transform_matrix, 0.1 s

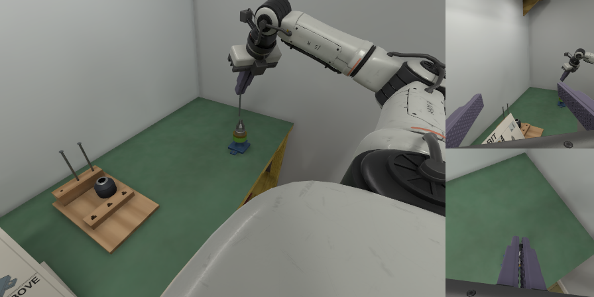R 420 -663 235, 43 -32 -84, -60 -80 0, 4. L 381 176 473, 45 -89 -7, -88 -46 10, 128. Base. Head -58 38. Camera 116 -73 513, 42 -66 -62, -85 -53 0
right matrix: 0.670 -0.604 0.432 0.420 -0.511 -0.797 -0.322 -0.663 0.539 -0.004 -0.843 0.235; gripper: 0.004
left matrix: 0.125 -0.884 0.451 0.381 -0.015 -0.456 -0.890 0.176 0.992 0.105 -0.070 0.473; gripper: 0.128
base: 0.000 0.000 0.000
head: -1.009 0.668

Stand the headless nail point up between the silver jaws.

right matrix: 0.670 -0.607 0.428 0.417 -0.511 -0.795 -0.328 -0.668 0.539 0.001 -0.842 0.232; gripper: 0.000
left matrix: 0.126 -0.885 0.449 0.381 -0.015 -0.454 -0.891 0.177 0.992 0.106 -0.070 0.472
